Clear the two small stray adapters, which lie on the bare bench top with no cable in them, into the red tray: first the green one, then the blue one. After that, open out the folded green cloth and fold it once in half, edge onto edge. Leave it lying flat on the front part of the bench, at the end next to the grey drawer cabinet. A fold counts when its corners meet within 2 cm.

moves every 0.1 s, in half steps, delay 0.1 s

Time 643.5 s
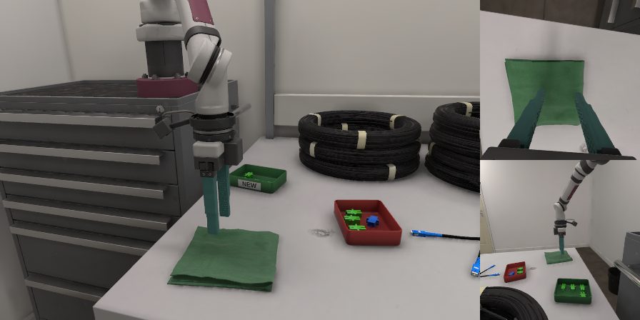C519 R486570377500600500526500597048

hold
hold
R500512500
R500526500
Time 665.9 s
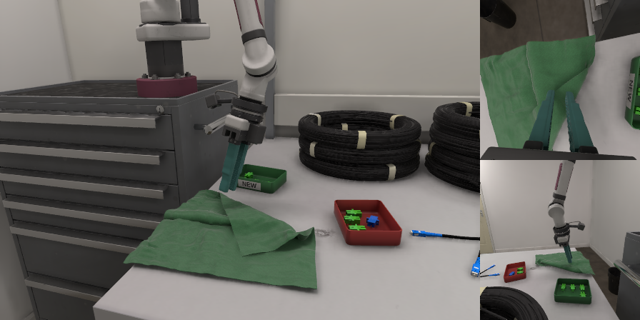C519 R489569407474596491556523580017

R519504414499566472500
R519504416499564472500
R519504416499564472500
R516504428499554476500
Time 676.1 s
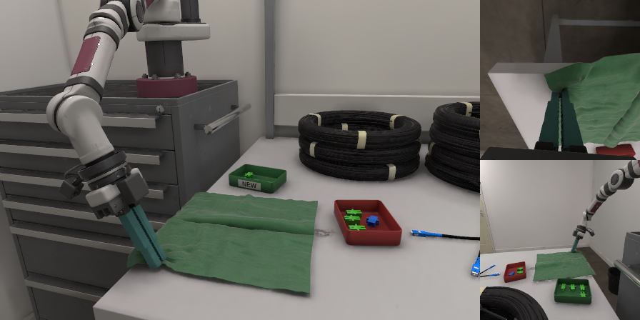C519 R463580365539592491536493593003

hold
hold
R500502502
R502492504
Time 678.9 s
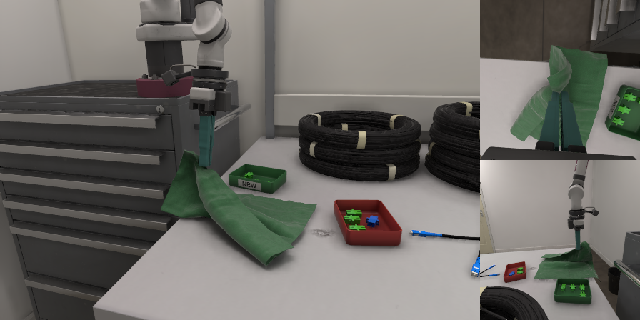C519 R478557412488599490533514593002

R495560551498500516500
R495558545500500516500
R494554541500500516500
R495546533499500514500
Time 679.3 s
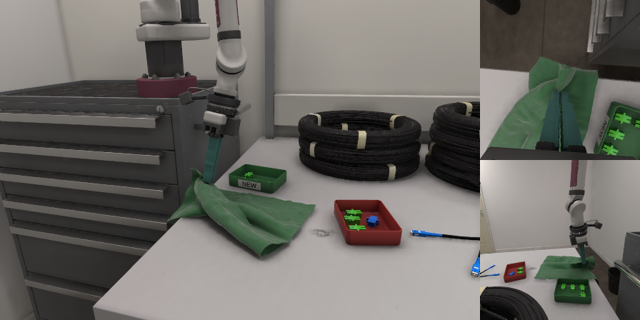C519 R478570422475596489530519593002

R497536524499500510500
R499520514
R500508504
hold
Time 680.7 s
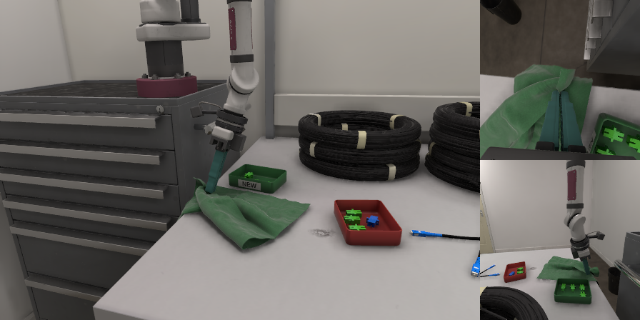C519 R478578430468594488529522593002

R508500519
hold
hold
R500500502
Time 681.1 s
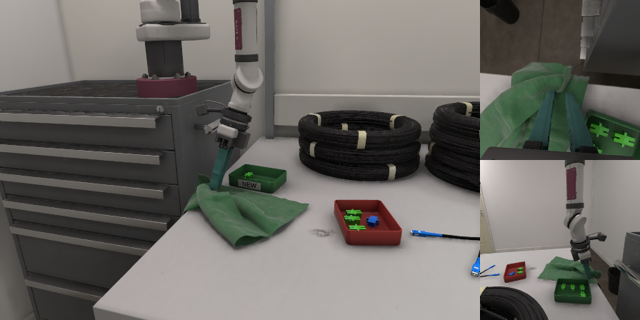C519 R480578434468594489529521593018

R503496510
R506488517
R513460509
R521440488
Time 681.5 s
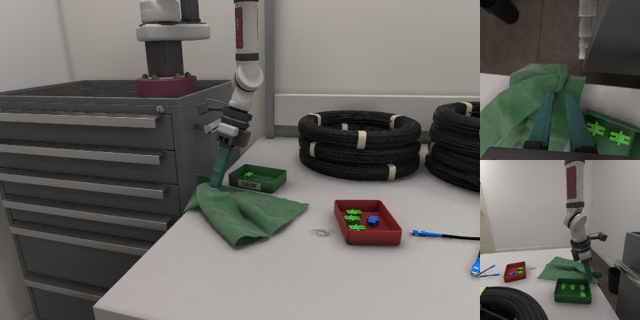C519 R480577436468594489529521593018

R540452458
R562482435500502500518
R574500424503508490500
R576504422504516477538
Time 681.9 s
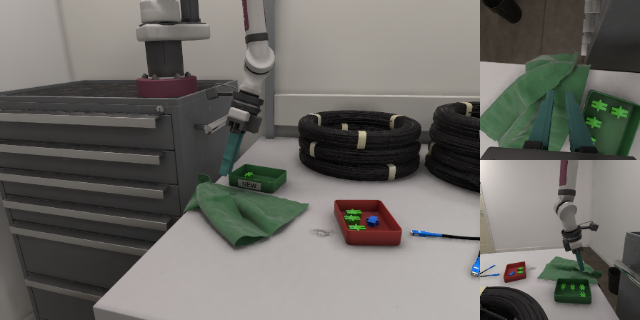C519 R488568429468594489529521593018

R576504420505520471500
R576506420505522469534
R574506424505520469500
R567504429505520471512
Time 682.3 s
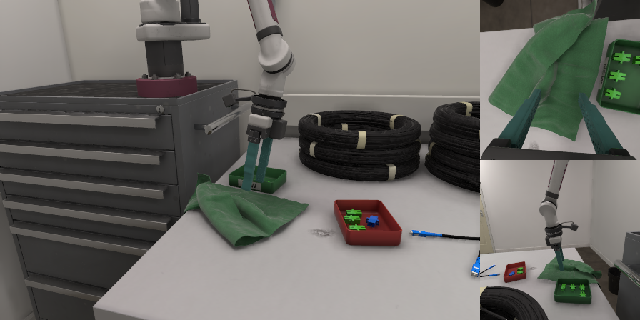C519 R504569413483598496544511589068

R552504444504516477500
R536504460500510484500
R518502480499504490500
hold
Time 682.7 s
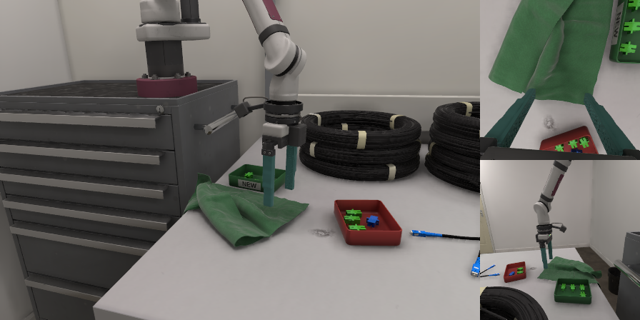C519 R515570402498600500554501584080

R500500498
hold
R500502500500502500500
R496512500500506500500
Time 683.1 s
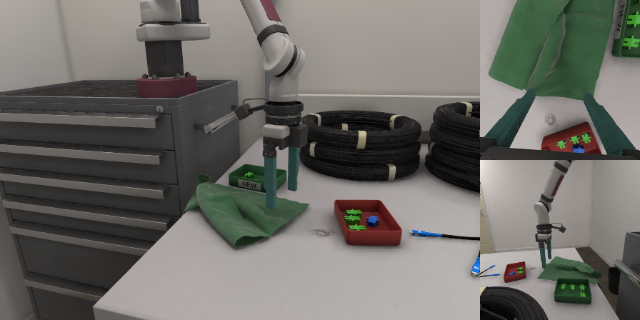C519 R515570401500600500555500584080

R494526501500508500500
R492538503500510500500
R492542503500508500500
R494540503
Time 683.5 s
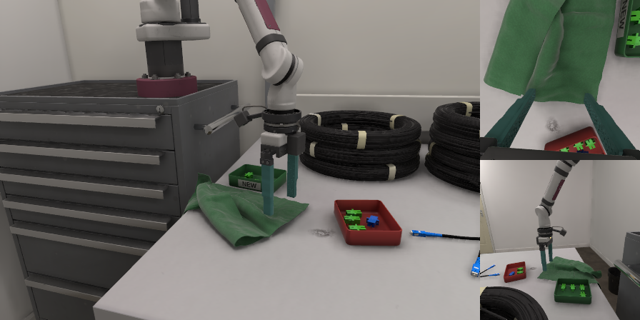C519 R514574401500600500559500581080

R500532498
R509518489498494500500
R516506478498488500500
R523504469500480500500
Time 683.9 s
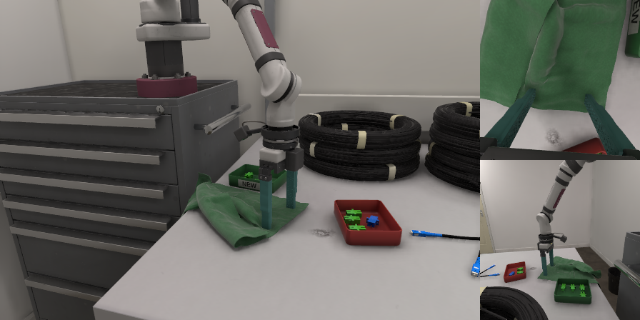C519 R514581401500600500560500580080

R528504461500476498500
R530504459495474492500
R528502461492474485500
R528502463490476479500
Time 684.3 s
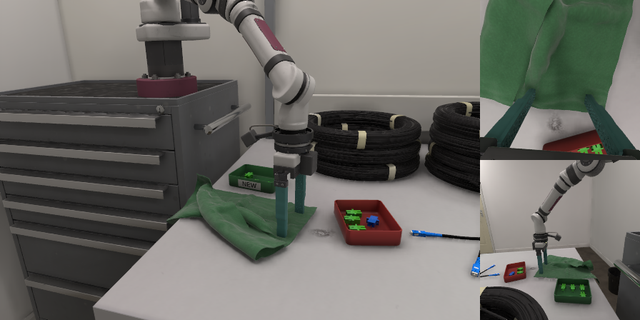C519 R520581393501600499546500589080

R526502463489478475500
R523502467491482475500
R519502474492484477500
R510502485494490485500
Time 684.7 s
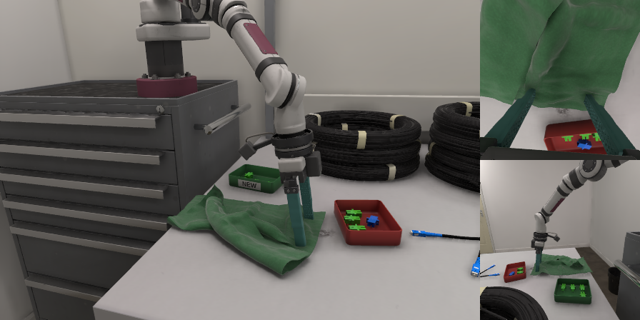C519 R524580387515599495534500594080

R503502494
hold
hold
R500486500500508498500
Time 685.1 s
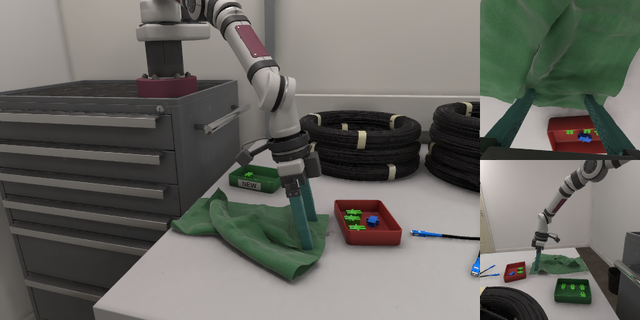C519 R526580384524597493528500596080

R500468500498518498492
R495448492498530496500
R486444481498538496460
R471460455496544496500
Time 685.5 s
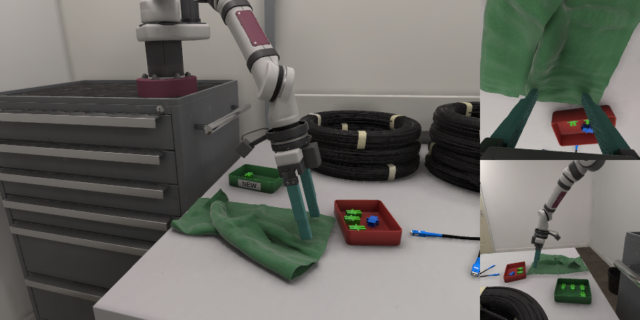C519 R526575384524596489539501592072

R459482434496544496463
R459498438498536496500
R469502455498526498500
R485502475498514500500
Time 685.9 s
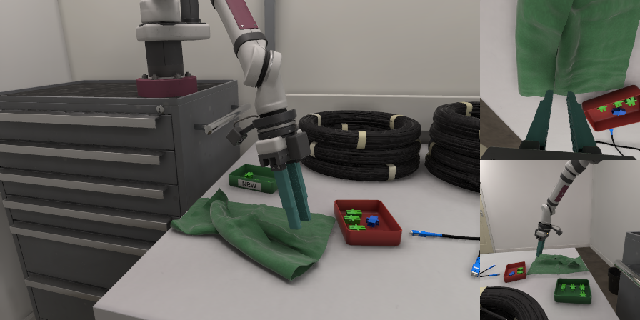C519 R519569373523595480564501577021

R495500490
hold
hold
R502514496499500494500
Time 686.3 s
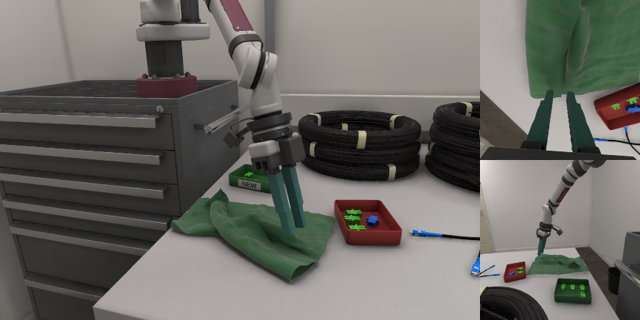C519 R517570370521595478569501573021

R503526492499498488500
R503536492499498488500
R503538494499498488500
R501536494
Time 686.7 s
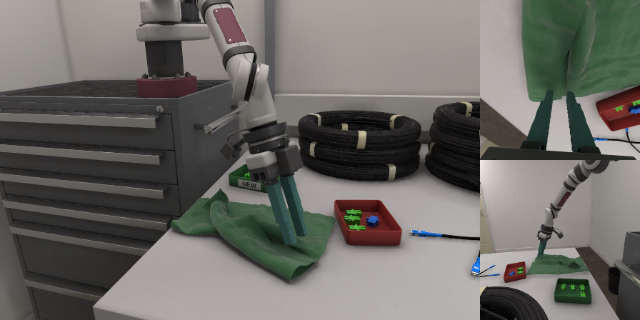C519 R518574369527594478568498573021

R500530496500498496479
hold
R500508500
hold
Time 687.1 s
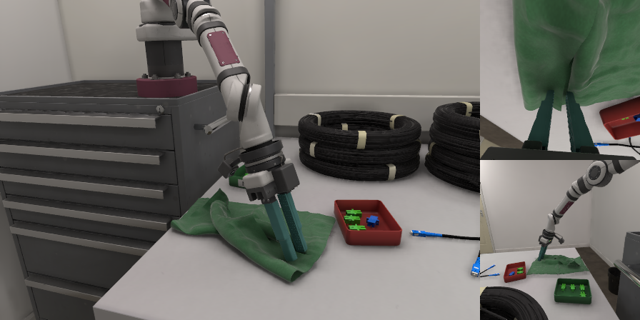C519 R518580368531593478567495574012

hold
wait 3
R500500502
R498492498
R498480496
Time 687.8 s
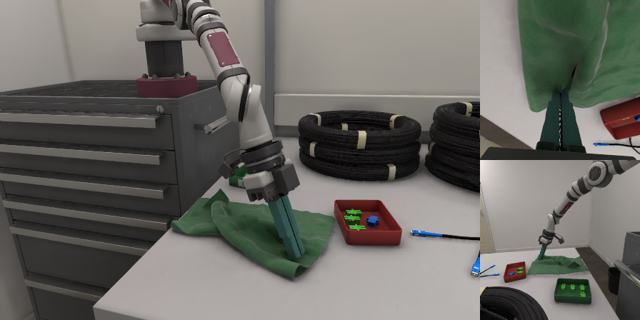C519 R518580368531593478567495574001

R495474494
R496474496
R496484498
R498494500
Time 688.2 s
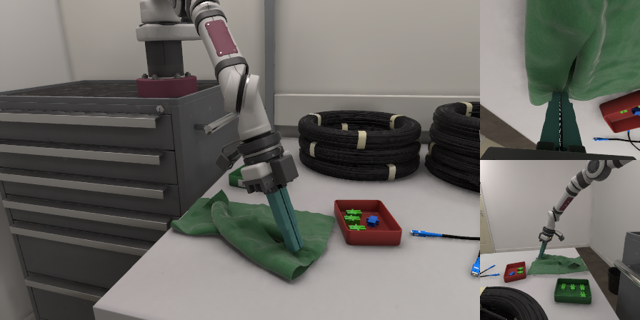C519 R517575367531593478567496574001

hold
hold
R500486502500500504500
R501472506501498508500
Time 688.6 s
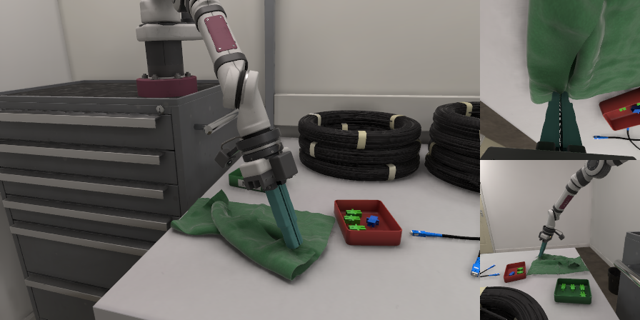C519 R517574367530593478567496574001

R501456510501494512500
R504446516501492514500
R504440520502492516500
R507440525502492518500
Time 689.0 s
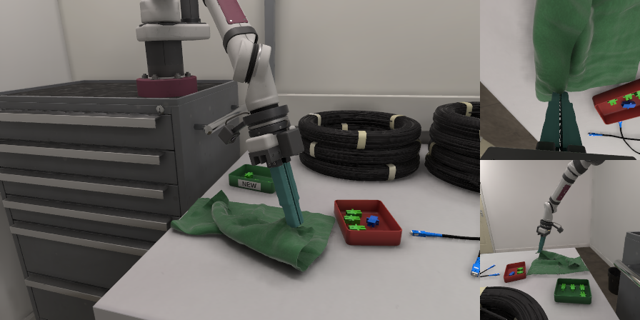C519 R517565369524595479564501577001

R509442529504490518500
R511448531504492516500
R511458527501494514500
R508470521501494510500
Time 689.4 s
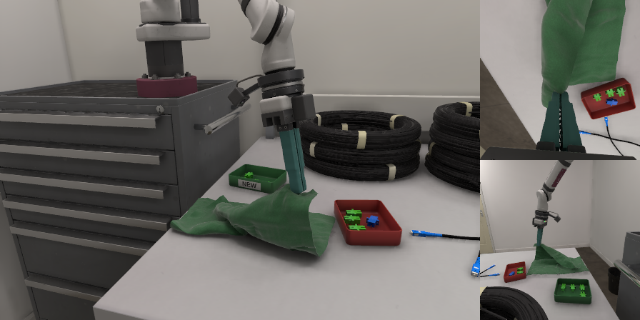C519 R519554375514597481560507580001

R505484512
hold
hold
hold
hold
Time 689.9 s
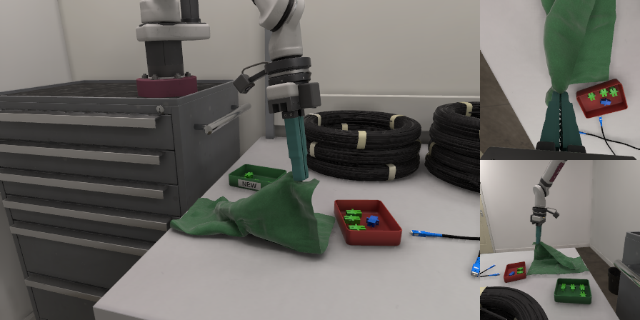C519 R520551377511598482558508581001

hold
R508504515500498504500
R516510533501494506500
R525518550503490508500
R528526559503488510500
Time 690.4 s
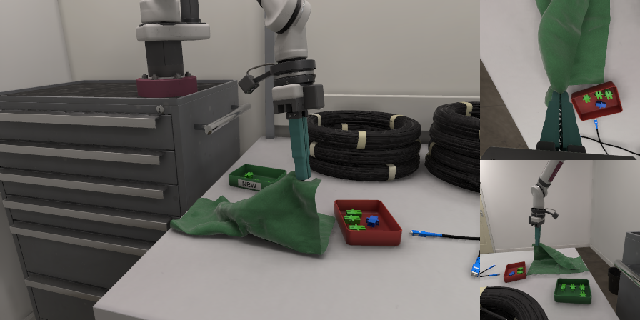C519 R522552380509598482556509582001

R529538561503488512500
R526546558503488512500
R523556550503488510500
R519562542503488510500
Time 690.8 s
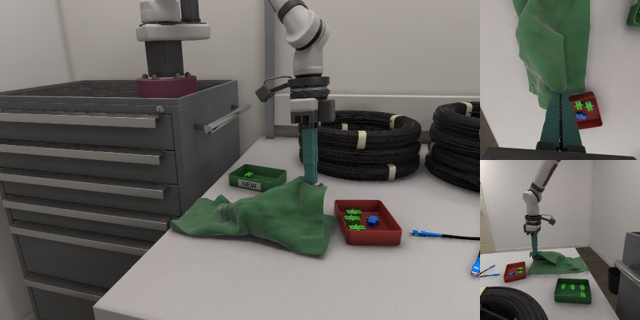C519 R527559392503599485548512587001

R514566533501488510500
R510564523501488510500
R508556515503490508500
R505544510503492506500
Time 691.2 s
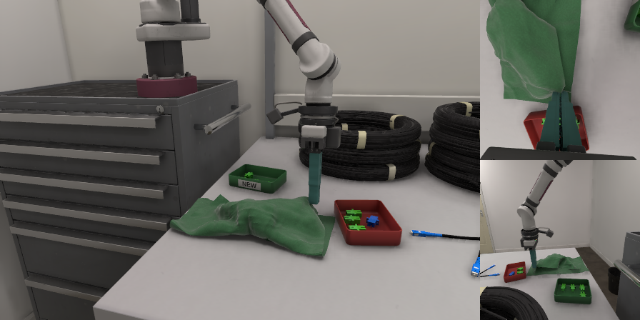C519 R530573399496599487539514591001

R503526506
hold
hold
hold
R500500500
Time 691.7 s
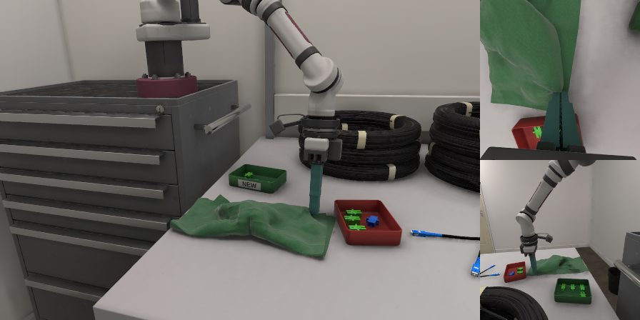C519 R531578400495599487536514592001

hold
R508500497
R514500495
R517500494
R515500494500500500517
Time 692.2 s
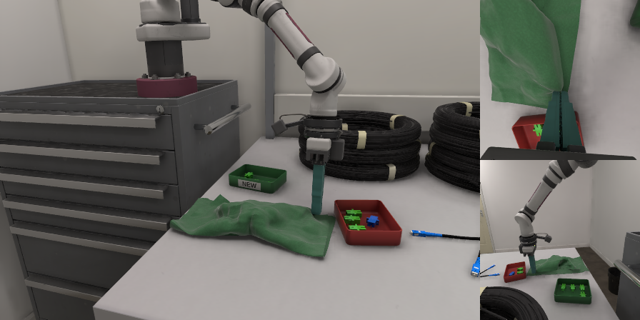C519 R532578400495599487536514592001

R512500497
hold
hold
R500500500
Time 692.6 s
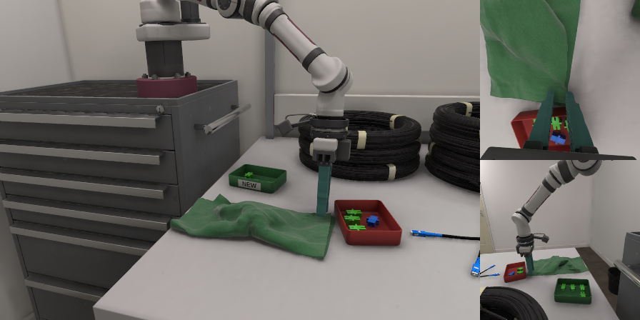C519 R535578399495599487536514592018

R503498508500504500500
R506494515500508498500
R505478514500520498500
R501460506500534496500
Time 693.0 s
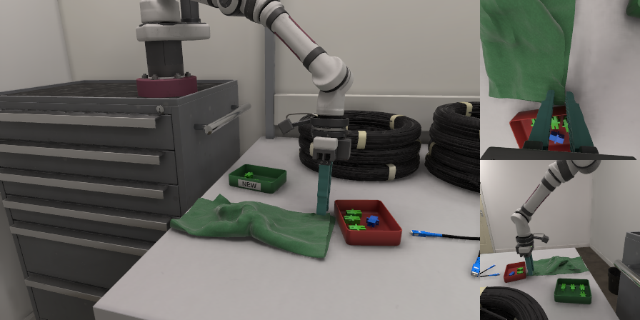C519 R535578401495599487539514591018

R486452503502548496500
R468456505504556496500
R441472512504564496500
R419488515503570494500
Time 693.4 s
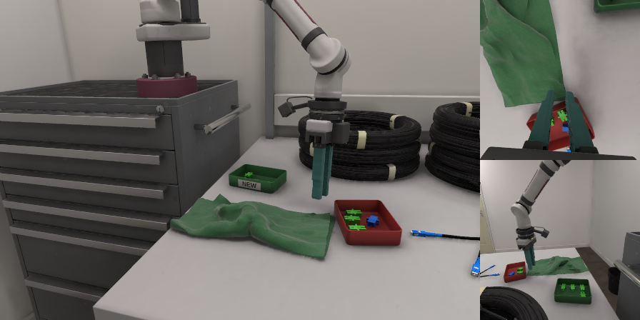C519 R533569402494599490565512575018

R407498518503574494500
R401502518503576494500
R401502518504574496500
R401502517504574496503
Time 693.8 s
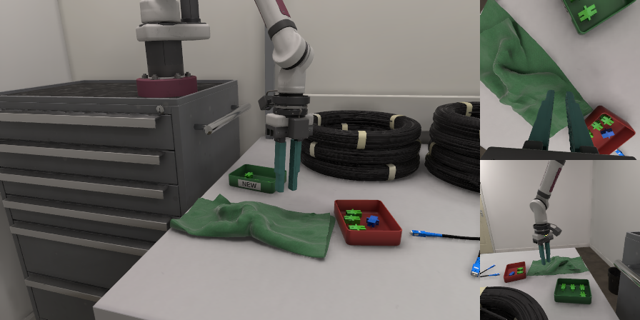C519 R515568405496600494594506534018

R403502516504574496500
R403502518503574494500
R403502518503574494500
R407502516504570496500
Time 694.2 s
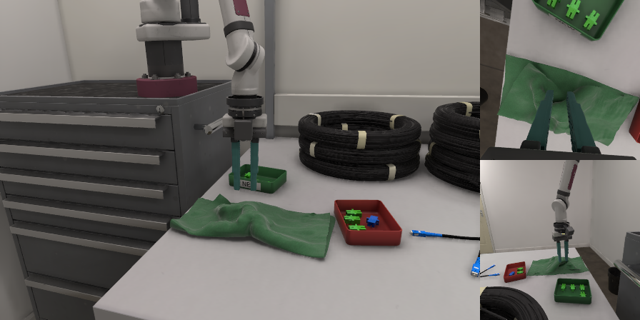C519 R495568409498600498598501483021

R425502512502556498500
R447502510502540498500
R470500505500522500500
R488500501
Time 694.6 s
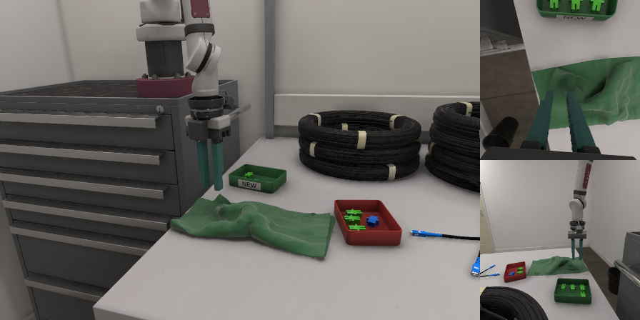C519 R480568412501600499584498445021

hold
hold
R498516502500500500500
R494534503500502500500
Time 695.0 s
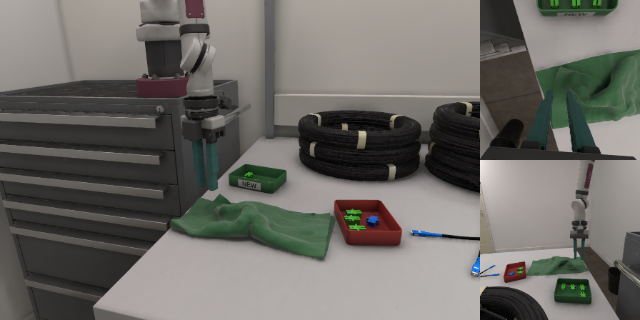C519 R478568412501600499582499442021

R492546503
R494546503500502500500
R496540502
R498532500500502500479
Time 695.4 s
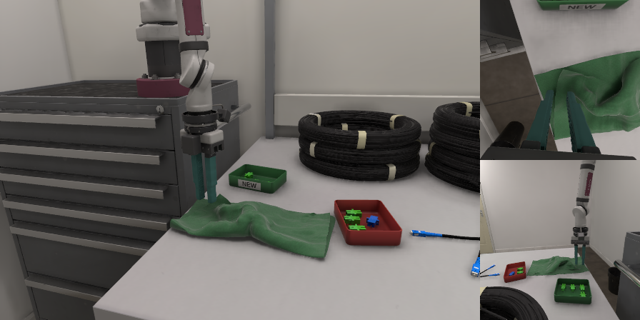C519 R477576412501600499581499441021

R498520500500500500500
hold
hold
hold
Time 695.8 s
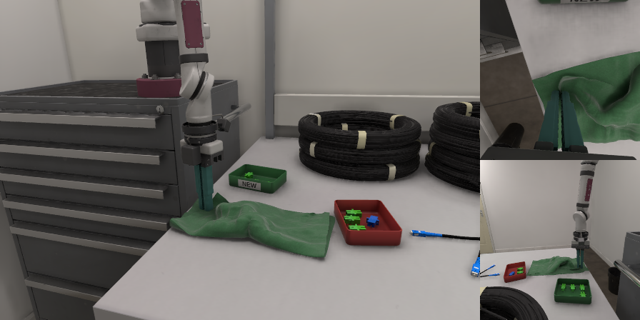C519 R477580412501600499581499441002

hold
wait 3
R500496502
R504486502
R506478497
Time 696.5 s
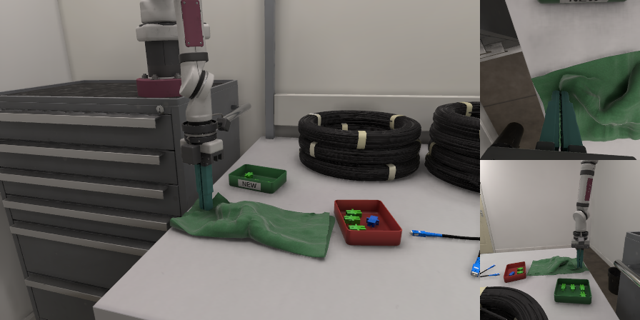C519 R477580412501600499581499441002

R506474495
R504482498
hold
hold
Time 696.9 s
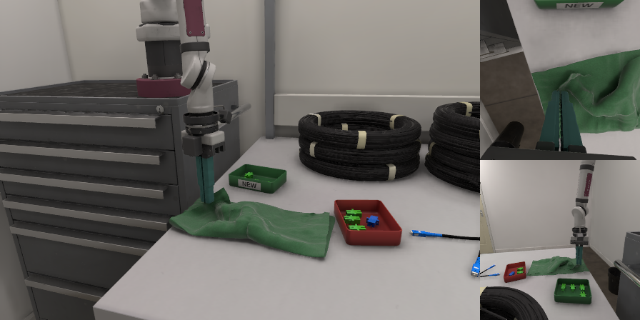C519 R478576412501600499581499441002

hold
R490496501500488500500
R480492502500476500500
R472492503500468500500
R468496503500464502500
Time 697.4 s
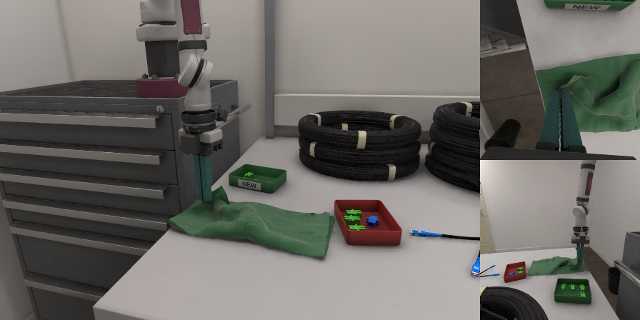C519 R476575412501600499585499448002

R468502503500462502500
R468506503500462502500
R472510505502464502500
R474512505500470502500
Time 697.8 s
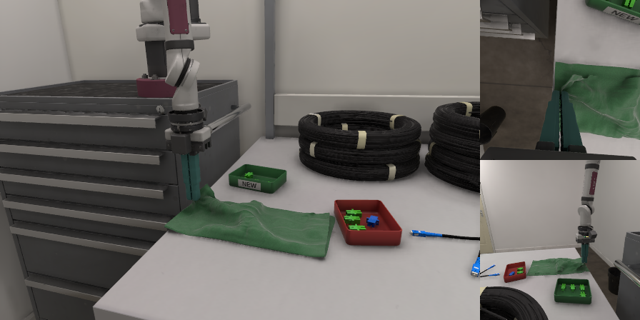C519 R470575413501600500596499471002

R484508504500482502500
hold
R500500500500498500500
hold
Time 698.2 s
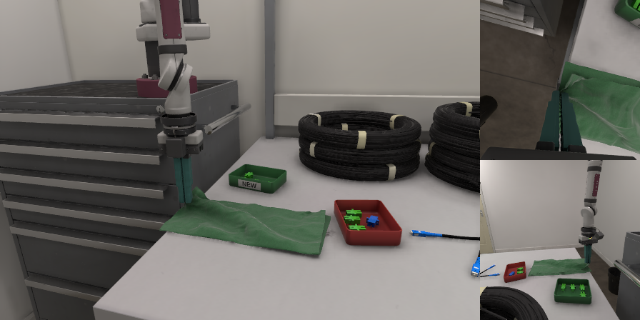C519 R467576413500600500599500485002

hold
R501500506502500500500
R503500510502500500516
R503500508
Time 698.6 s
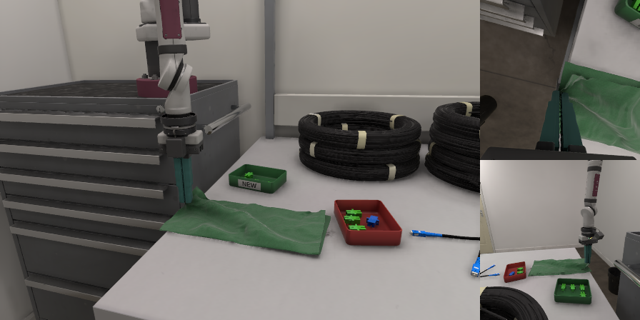C519 R467576413500600500599500486002

hold
hold
R500502500
R494514505502500502500
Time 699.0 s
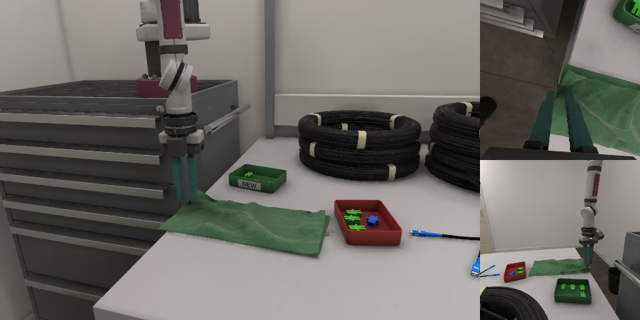C519 R467576415500600501599500486018

R489520509504500502500
R483494512
R485460514
R513440511
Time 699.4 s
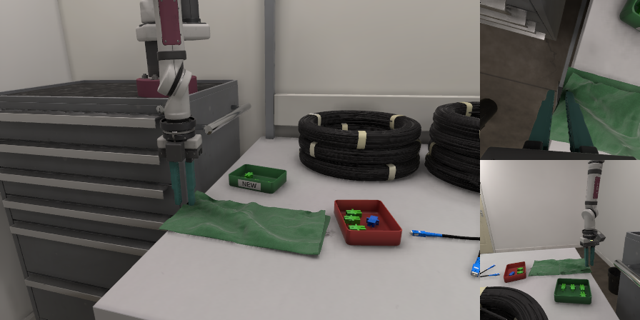C519 R465578416499600503599501486018

R543440506496500498500
R552458500
R544482499
R526496499500500500500
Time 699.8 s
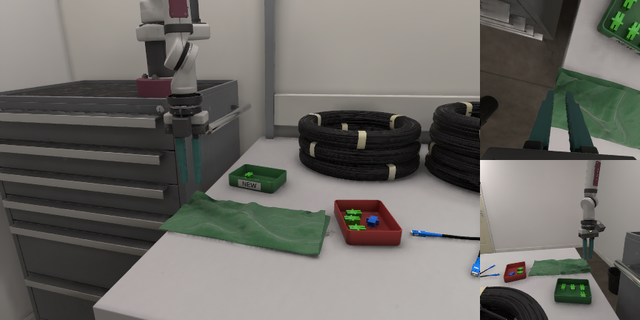C519 R471567418500600500599500485018

R510500501
hold
hold
R500502500500514500500
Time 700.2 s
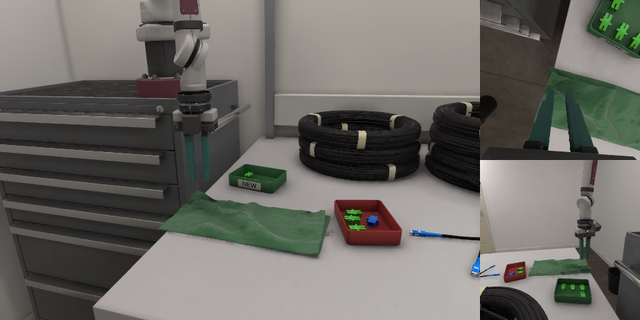C519 R474566418500600500599500485018

R500506500500532500504
R502512500500548500500
R502514502500558500505
R502514502500564500500
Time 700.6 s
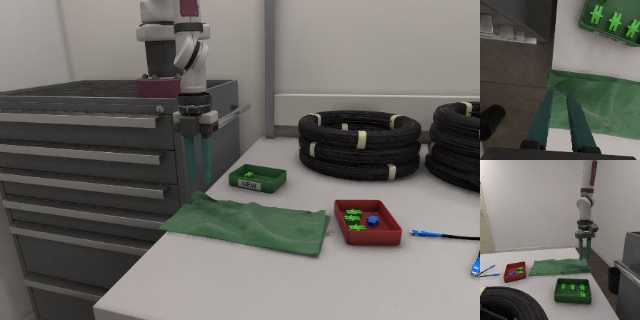C519 R474568418500600500594500467022

R500514500502564502500
R500514500502556502500
R500510500500548500503
R500508502500542500500
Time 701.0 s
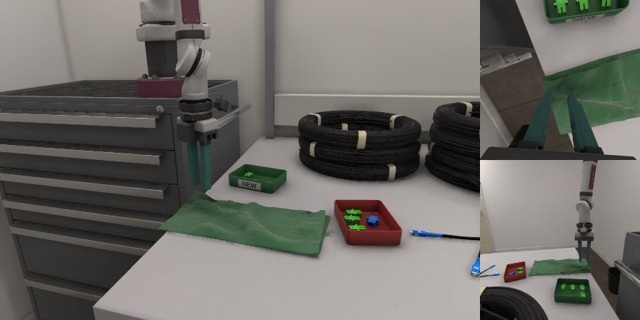C519 R474570418499600502571502430025

R500510502500536500500
R500514500500528500500
R500518500500520500500
R500526500502512502500
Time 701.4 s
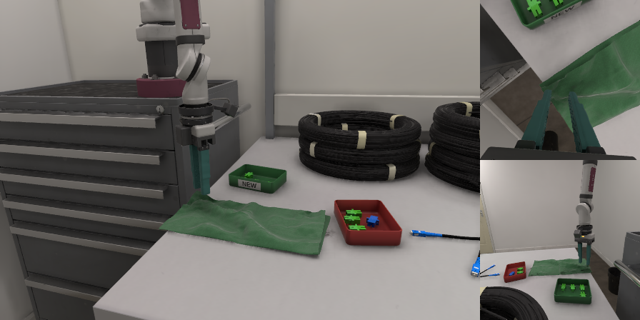C519 R474573418499600502551502414028

R502532500
R502532500
R500528500500498500490
hold
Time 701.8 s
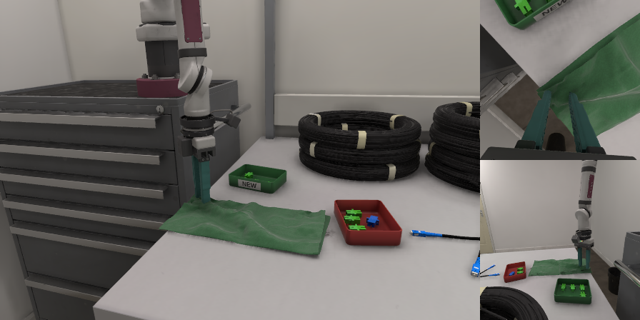C519 R475579418499600503546503411028

R500506500500500500500
hold
R498500502
R498488500
